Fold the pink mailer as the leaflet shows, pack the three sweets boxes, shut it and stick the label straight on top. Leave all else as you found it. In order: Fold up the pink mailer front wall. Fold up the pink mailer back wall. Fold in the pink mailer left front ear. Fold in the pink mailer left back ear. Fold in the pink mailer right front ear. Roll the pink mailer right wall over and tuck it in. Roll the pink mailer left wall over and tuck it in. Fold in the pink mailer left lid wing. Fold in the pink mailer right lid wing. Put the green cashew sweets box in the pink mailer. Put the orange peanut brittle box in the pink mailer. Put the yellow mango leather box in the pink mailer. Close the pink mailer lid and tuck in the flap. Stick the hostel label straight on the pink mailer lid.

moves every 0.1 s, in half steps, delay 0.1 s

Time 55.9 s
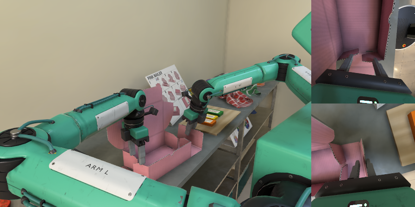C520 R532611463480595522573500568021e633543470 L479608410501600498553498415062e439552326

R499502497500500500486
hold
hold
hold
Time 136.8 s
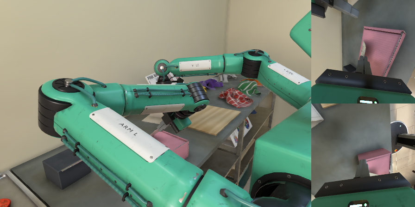C520 R507593464505598481570483430000e597537464 L501590430450571550550571450000e455535347

R437524408500498500500 L512544484e502520513
R443528414499498502500 L508538491e501516510
R456538424 L506528494
R472540445 L505518496
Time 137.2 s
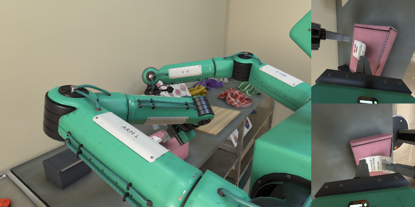C520 R494598446505598480571482432000e585539459 L503600427450571550550571450000e455539350

R488528472
R500516493 L500498500500500500510
R503508499 L499494502500500500508
R503508499e497500498 L499492502500500500511
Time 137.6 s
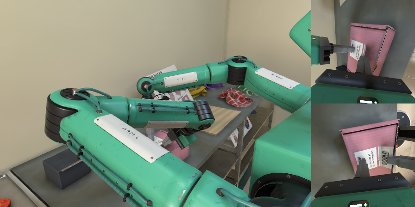C520 R490605438505598480571483432000e580542458 L504602427450571550550571450003e455541351

Re497500498 L500492500
L509494492
L522494478
R503498499500500500500 L526488455498500499500
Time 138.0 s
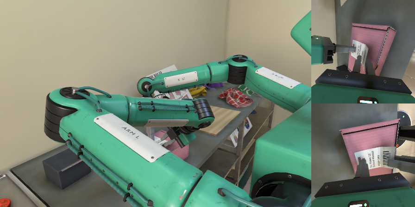C520 R490605438505598480571483432000e580541458 L504601427450571550550571450014e455540350

R503480499502500501500 L516478433493498492500
R517472487506500506500 L490468418490496485512
R538478462510502510500 L459460412488492481500e444484401
R541498457510502510500 L438454411486490480517
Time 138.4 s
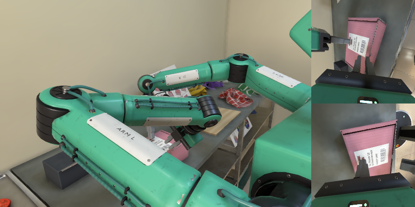C520 R491602438503598482571485432000e582538458 L506597414454576546555565448019e452538344

R526518476508500507500 L433454413487490479500
R508526493 L432456414487490479509
R501522498 L432456414485490478500
R501512498 L433452415485490478510
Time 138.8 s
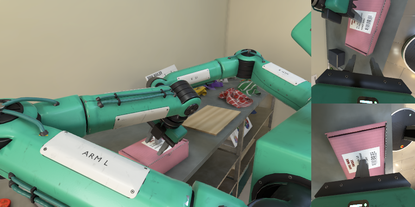C520 R497605432498599488572493430000e588536460 L492587395463586535568551447045e440537317

L434452414487490479500e483514373
R503496499500500500500 L448464433488492484500e492510405
R503478499501500503500 L474482469e496504454
R514470487503500506500 L494494494
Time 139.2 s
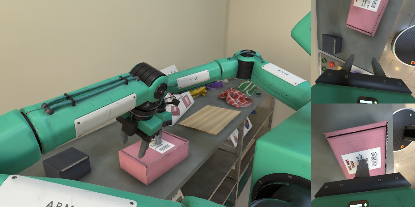C520 R497606432498599488571493430000e588537460 L479578378475594525577535447055e436540292

R539478465506502506500
R545500459506502506500e526480503 L504496498500500500500
R527520474504500505500e512494503
R509528492
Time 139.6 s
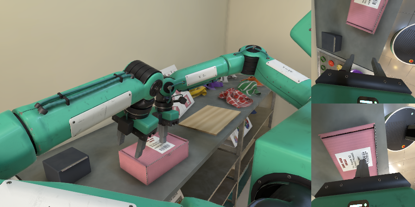C520 R503602426494599492571499430000e593532461 L478578377476594524578534447055e436539290

R503522499
R502512501
hold
R503508499500500500500
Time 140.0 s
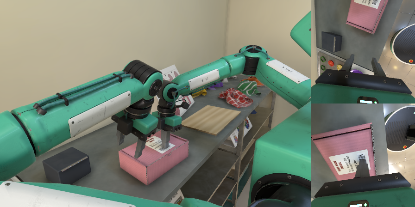C520 R504606425493599493571500430000e593533461 L478578377476594524578534447055e436539290

L502500501
hold
hold
hold
L502498501
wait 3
R504460500
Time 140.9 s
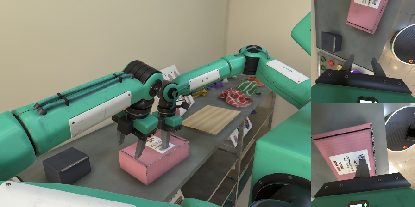C520 R504606425492599493571500430000e593533461 L478578377476594524578534447055e436540290

R508412502502500501524
R519388504510496503500
R535392504517490503540e535438483
R547396506521488503537e544434479
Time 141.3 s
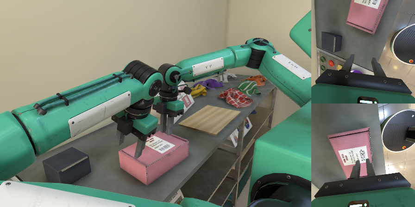C520 R506589426491600497573504432029e597526460 L478578377476594524578534447055e436540290

R548406509524488502500
R531442506515492502500
R511478502
R502498501501500498500
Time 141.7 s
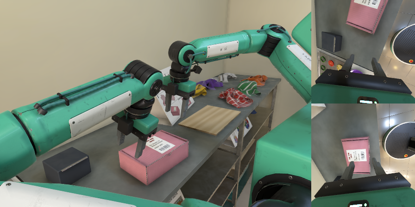C520 R514573427489599510577514438056e607514456 L478578377476594524578534447055e436540290

L502500501
hold
hold
hold
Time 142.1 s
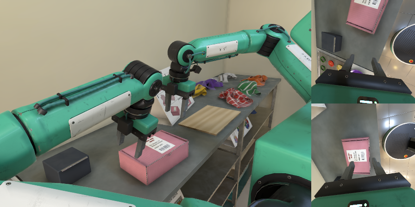C520 R514573427490599510577514438056e606514456 L478578377476594524578534447055e436540290

hold
hold
hold
hold
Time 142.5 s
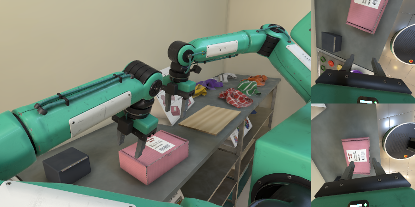C520 R514573427490599510577514438056e606514456 L478578377476594524578534447055e436540290

hold
hold
hold
hold
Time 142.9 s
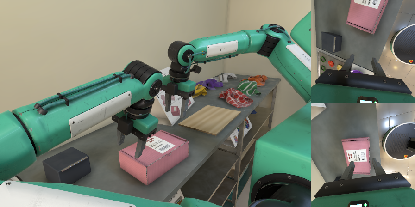C520 R514573427490599510577514438056e606514456 L478578377476594524578534447055e436540290

done
